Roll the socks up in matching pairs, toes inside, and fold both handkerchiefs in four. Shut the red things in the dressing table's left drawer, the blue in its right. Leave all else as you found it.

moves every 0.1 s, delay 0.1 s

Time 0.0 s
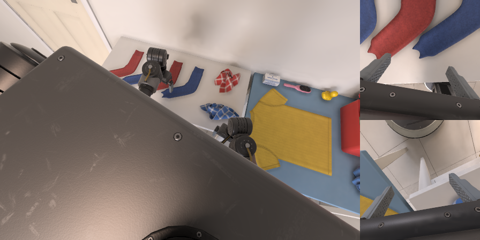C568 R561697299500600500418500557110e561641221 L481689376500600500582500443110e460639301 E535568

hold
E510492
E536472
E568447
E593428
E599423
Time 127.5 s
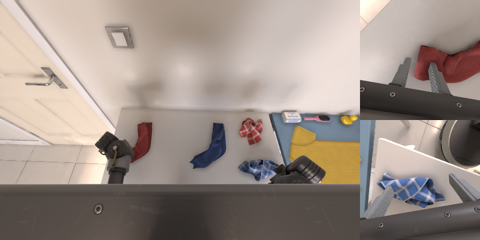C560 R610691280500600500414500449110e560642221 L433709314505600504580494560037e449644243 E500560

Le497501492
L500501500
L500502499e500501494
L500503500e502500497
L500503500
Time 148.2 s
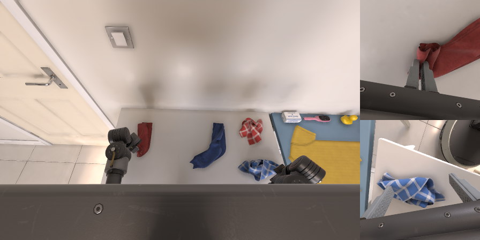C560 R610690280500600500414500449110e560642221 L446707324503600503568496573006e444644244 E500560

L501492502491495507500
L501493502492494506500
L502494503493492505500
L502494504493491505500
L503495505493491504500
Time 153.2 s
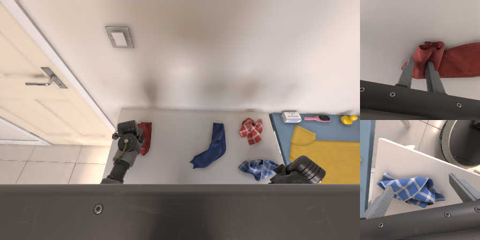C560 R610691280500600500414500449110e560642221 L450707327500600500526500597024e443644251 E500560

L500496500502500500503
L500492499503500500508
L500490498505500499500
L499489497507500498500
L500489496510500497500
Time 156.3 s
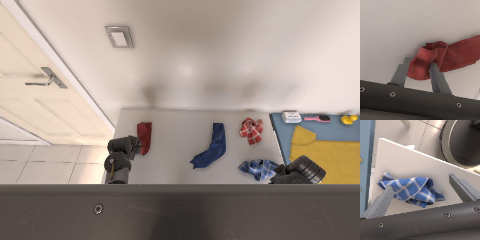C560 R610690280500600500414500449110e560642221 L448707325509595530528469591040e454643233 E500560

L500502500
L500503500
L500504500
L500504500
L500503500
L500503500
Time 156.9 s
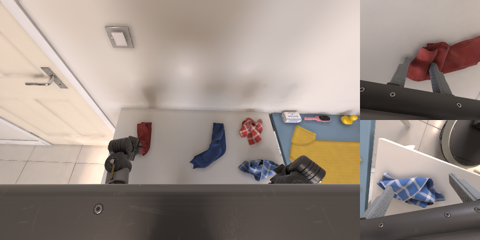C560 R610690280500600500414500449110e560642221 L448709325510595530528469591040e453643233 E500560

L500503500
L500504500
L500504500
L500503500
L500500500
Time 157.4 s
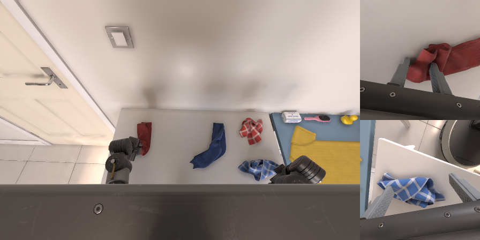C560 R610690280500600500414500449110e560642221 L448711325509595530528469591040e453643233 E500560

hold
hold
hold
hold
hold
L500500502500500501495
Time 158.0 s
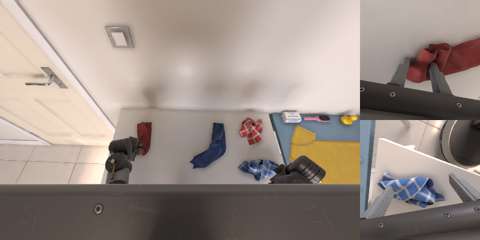C560 R610690280500600500414500449110e560642221 L448711325509595530528469591040e453643233 E500560

L500501503500500501490
L500501503
L501501503500500500490
L501501502500500500496
L501501502500500500490
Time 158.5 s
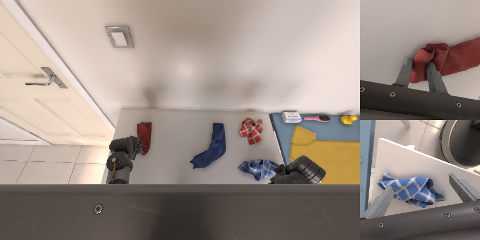C560 R610690280500600500414500449110e560642221 L449711326509595530528469591021e452643234 E500560

L501502502
L501502502
hold
L500501501
hold
hold
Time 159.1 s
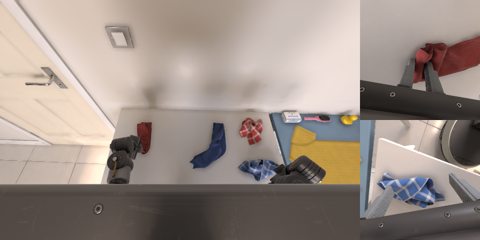C560 R610690280500600500414500449110e560642221 L449711327509595530528469591021e452644235 E500560

L500501501500500500495
L500501502
L501501503499500500490
L501501502499500500492
L500501502500500500494
hold
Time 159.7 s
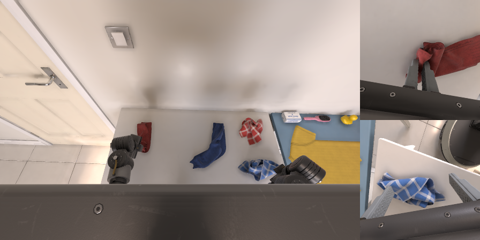C560 R610690280500600500414500449110e560642221 L450711328509595530528469591008e452644236 E500560

hold
hold
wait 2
L499499500497499500500
L499497500495498501500
L499495502492497502500
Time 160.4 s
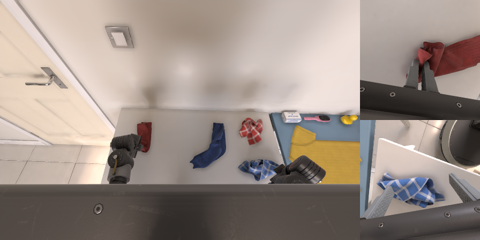C560 R610690280500600500414500449110e560642221 L449710328508596527527472592008e451644237 E500560

L499493503490496503500
L499493504489495503500
L500493504489496502500
L501493505489497502500
L502493506489497502500
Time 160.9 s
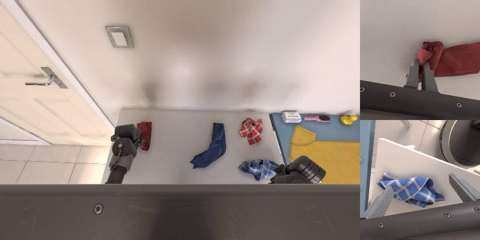C560 R610690280500600500414500449110e560642221 L450706331501600507521493598008e444644249 E500560

L502494506488497502500
L502494507488497502500
L501495508489497502500
L501496508489498502500
L502498507488498502500
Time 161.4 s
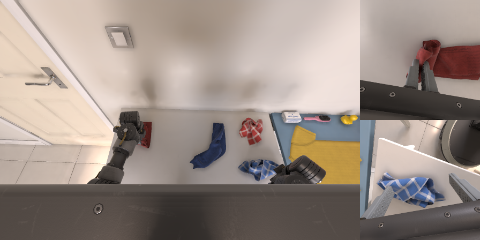C560 R610690280500600500414500449110e560642221 L450704334498599486516514598008e442641264 E500560

L502498508488497502500
L501499509488497501500
L501500508489497501500
L501501506491498501500
L501501504494499501500
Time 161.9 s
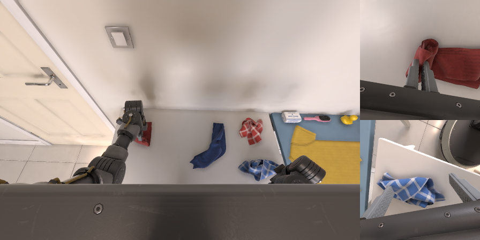C560 R610690280500600500414500449110e560642221 L451704338496595468511532594007e444635280 E500560

L501500502497499500500
hold
L499500500500500500500
hold
hold
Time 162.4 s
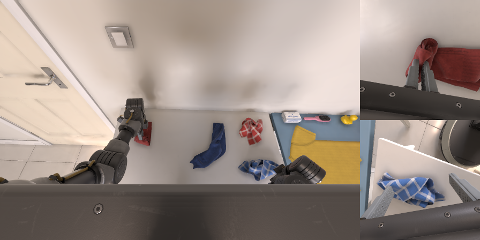C560 R610690280500600500414500449110e560642221 L451704339496594466510535593007e445634283 E500560

hold
L500499500
R500499500e501503500 Le499504500
Re502508499 L500499500e498509499
Re504513499 Le497514497
Re505516499 Le497517497
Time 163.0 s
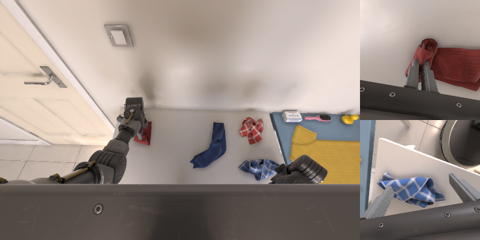C560 R610686280500600500414500449110e561641220 L451700339496594466510534593007e444633282 E500560

Re506518500 Le496519498
Re506519500 Le496519499
Re505519501 Le497519499
R500500500e505516502 L500500500e497516500
Re504513502 L500501500e498512500
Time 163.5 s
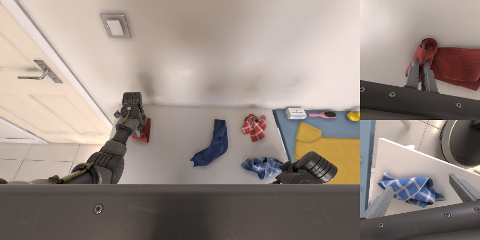C560 R610677280500600500414500449110e564642220 L451691339496594466510534593007e442634281 E500560

R500501500 Le499507501
hold
hold
R500500500 L500500500499500500500
L500500503498500500500
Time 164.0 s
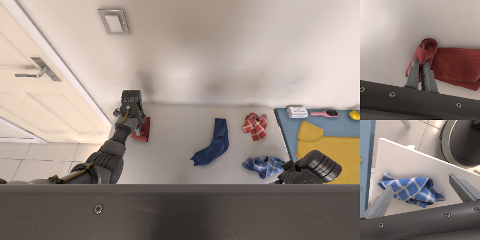C560 R610676280500600500414500449110e564643221 L451690339496594465510535593007e442635282 E500560

L500500506496500501500
L501500508493500501500
L501499508491500501500
L501499506491500501500
L501498504491500501500
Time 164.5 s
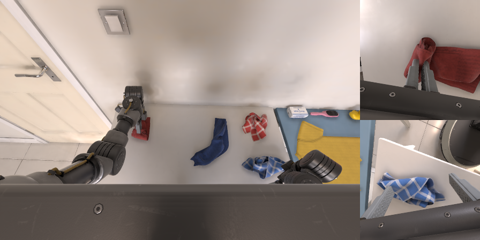C560 R610676280500600500414500449110e564643221 L452690342495588452509548587007e445628292 E500560

L500498502491500501500
L500499501491500501500
L500500500491500501500
L500499498490500501500
L500499494490500501500
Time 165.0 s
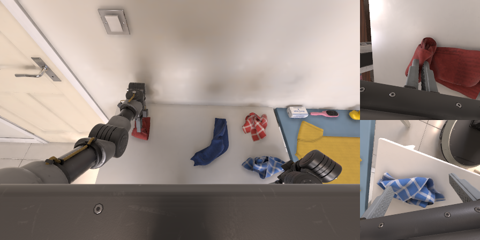C560 R610676280500600500414500449110e564643221 L452689342493578437508563577007e448619304 E500560

L500499490491500501500
L499500487493500501500
L499502486494500500500
L499505489495500500500
L499507494
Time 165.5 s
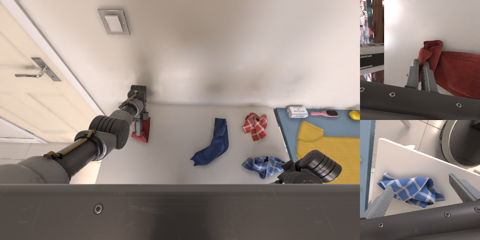C560 R610676280500600500414500449110e564643221 L451690336492570429508571570007e449616307 E500560

L499507499499500501500
L500507500
L501503501500500500500
L501501500
hold
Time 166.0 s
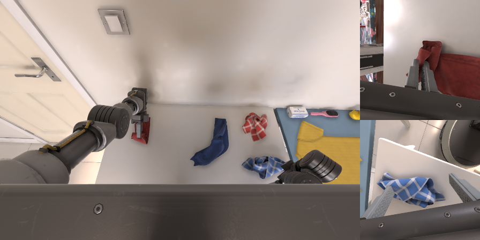C560 R610676280500600500414500449110e564643221 L451693336492569428507572569007e450610312 E500560

hold
hold
hold
hold
L500500500
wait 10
L499498500
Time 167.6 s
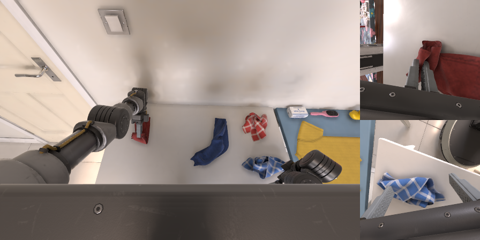C560 R610676280500600500414500449110e564643221 L451693336492569429507572569007e450610312 E500560

L500496500
L500495499
L500494499
L500495499
L500495500
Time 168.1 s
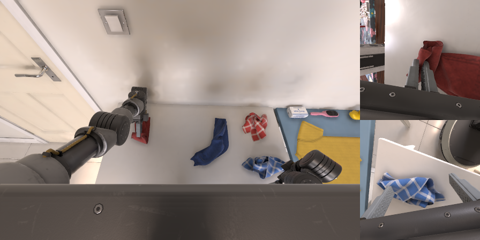C560 R610676280500600500414500449110e564643221 L451690336492570429507572569007e449615308 E500560

hold
hold
hold
hold
hold
L500499499499500499500e503498502
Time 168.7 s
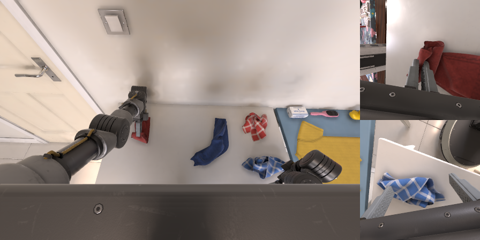C560 R610676280500600500414500449110e564643221 L451689336492569428507572569007e449615307 E500560

L500498498500500499506e505496504
L500497498500500500500e506495504
L500497497500500500513e506494504
L500498497e505495504
L499497498500500501506e505495504
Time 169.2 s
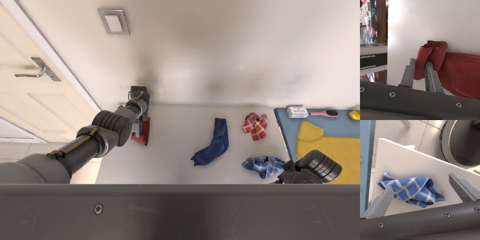C560 R610676280500600500414500449110e564643221 L451688335493569428508572569026e452613309 E500560

L499497498e505495504
Le504495503
L500499499
hold
hold
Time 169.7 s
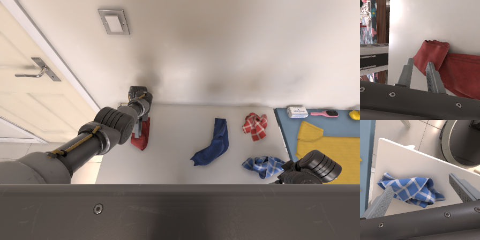C560 R610676280500600500414500449110e564643221 L451688334492569428507572569026e453612310 E500560

hold
R500498500 L500497500e501497501
R500491500e501492500 L500491500e501491501
R500483500e501484500 L500483500e500483500
R500477500e501479500 L500477499e500479500
R500473499e501478501 L500473499e503474503
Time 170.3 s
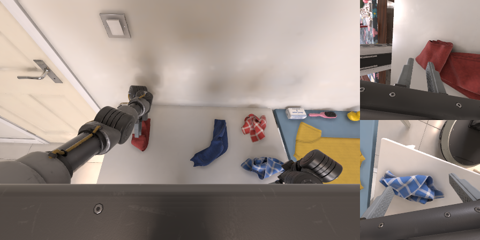C560 R610676280500600500414500449110e565643221 L451687334492569428507572569026e453611310 E500560

R500474499e501479501 L500474499e504472504
R500478500e501479500 L500477500e502475503
R500483501e499479499 L500482500e496484497
R500490500e497483499 L500490500e495489496
Le498495498
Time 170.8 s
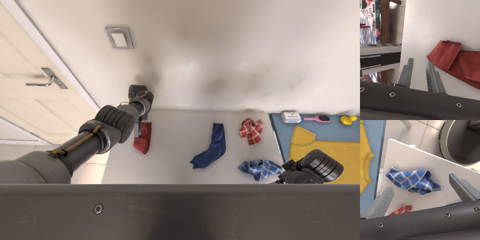C560 R610676280500600500414500449110e564643221 L451687334492569428507572569026e453611310 E500560

hold
hold
hold
L500502501503500499500e501503498
L499505500507500499503e502506495
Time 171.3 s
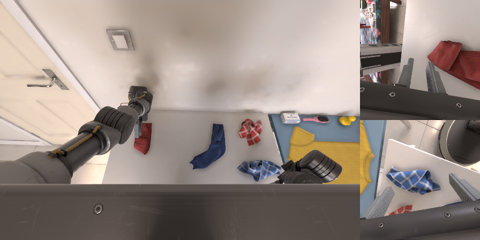C560 R610676280500600500414500449110e564643221 L451688334493571429508571570026e453612310 E500560

L499508500511500499500e502509491
L500510500515500499504e501511489
L500511500516500498500e500512488
L500510500515500498500e497511489
L499506500509500499500
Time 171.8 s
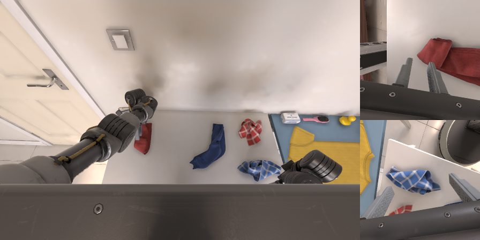C560 R610676280500600500414500449110e564643221 L451693335496587451510549587031e453617304 E500560

L500503500
hold
L501500500500500500503
R500500500
hold
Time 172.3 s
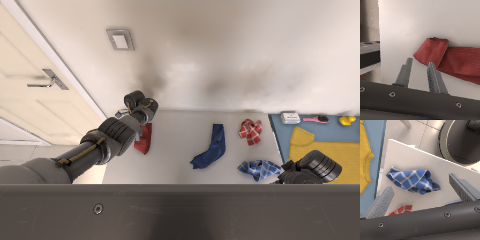C560 R610676280500600500414500449110e564643221 L451694335495588452510548587034e453618303 E500560

hold
hold
hold
L500504500501500500505
L500510500502500500500
L500516500503500500500
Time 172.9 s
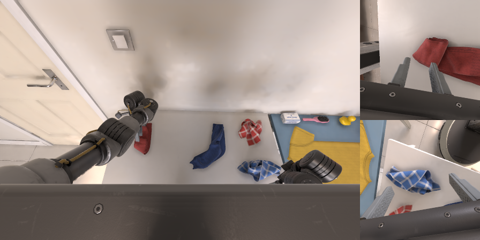C560 R610676280500600500414500449110e564643221 L451696335496588453510547588039e453620302 E500560

L499519501505500500496
L499517502506500500500
L499513501507500500500
L500508500509501500500e494517479
L499505499512501499500e488523471
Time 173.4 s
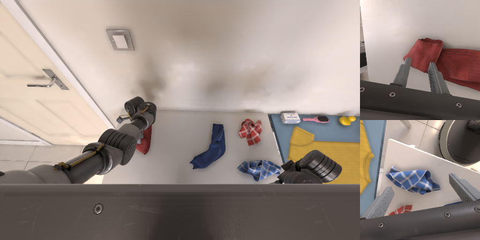C560 R610676280500600500414500449110e564643221 L450703335496593463510537592035e453626294 E500560

L499504496513501498500e486524465
L498504494513501498503e487522463
L498503492513501499500e489521462
L499502492512500499500e492518462
L500501493510500499500e496513468
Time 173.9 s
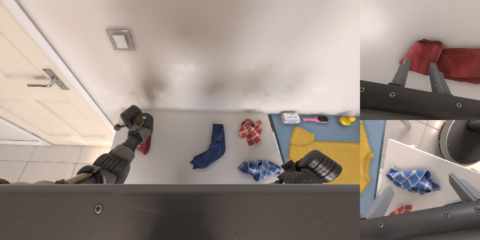C560 R610676280500600500414500449110e565643221 L450705332498599486512514598038e447637275 E500560

L499501494507500499500e499509476
L499501496
L499500499501500500500
hold
hold
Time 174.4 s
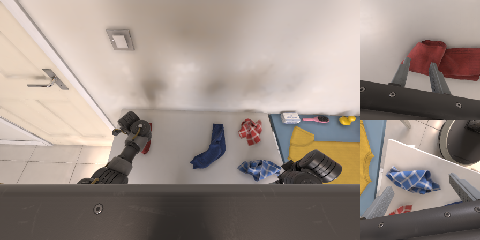C560 R610676280500600500414500449110e565643221 L450705331499600493512507599038e446640269 E500560

hold
Le498501496
Le496502492
Le495503491
Le495503491
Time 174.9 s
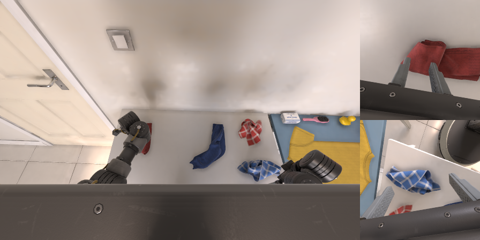C560 R610676280500600500414500449110e564643221 L450705331499600493512507599038e444640266 E500560

hold
hold
hold
L500501497503500499500
L499501493506500499500
